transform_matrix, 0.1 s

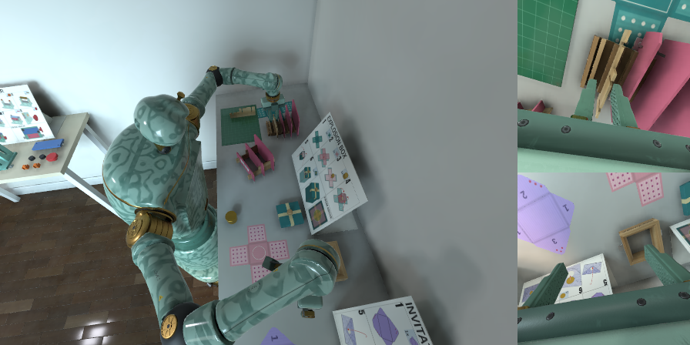R 554 -364 1080, 0 0 -100, 0 100 0, 110. L 459 472 872, 0 0 -100, 96 28 0, 22. Base. Camera 493 -461 1727, -9 56 -82, 100 5 -7
right matrix: -1.000 0.000 -0.001 0.554 0.000 1.000 -0.001 -0.364 0.001 -0.001 -1.000 1.080; gripper: 0.110
left matrix: -0.277 0.961 -0.004 0.459 0.961 0.277 0.003 0.472 0.004 -0.003 -1.000 0.872; gripper: 0.022
base: 0.000 0.000 0.000

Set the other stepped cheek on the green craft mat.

right matrix: -1.000 0.000 0.000 0.554 0.000 1.000 0.000 -0.364 0.000 0.000 -1.000 1.080
left matrix: -0.171 0.985 -0.005 0.471 0.985 0.171 0.002 0.465 0.003 -0.005 -1.000 0.871
